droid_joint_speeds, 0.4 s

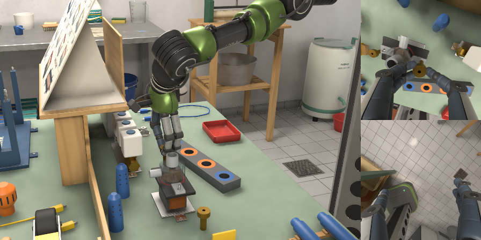R joints 55 -7 101 37 -111 53, 326 -441 172, 16 -7 -99, -24 -97 3, 126, tips 0 -75 146, 12 74 147, -12 74 147. L joints 55 18 63 35 -88 78, 397 582 124, -7 5 -100, 72 -69 -9, 17, tips 0 17 144, 12 -17 146, -12 -18 146. Torso joints 845. Base. Camera 121 1376 548, 27 -88 -39, -96 -29 1

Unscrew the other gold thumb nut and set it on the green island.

[0.00, 0.00, 0.00, 0.00, 0.00, 0.00, 0.00, 0.000, 0.000, 0.000, 0.000, 0.000, 0.000, 0.000, 0.000, 0.000, -0.08, -0.26, 0.37, -0.37, 1.01, 1.86, 0.99, 0.000, 0.000, 0.000, 0.000, 0.000, 0.000, 0.000, 0.000, 0.000, 0.000, 0.000, 0.000, 0.000]
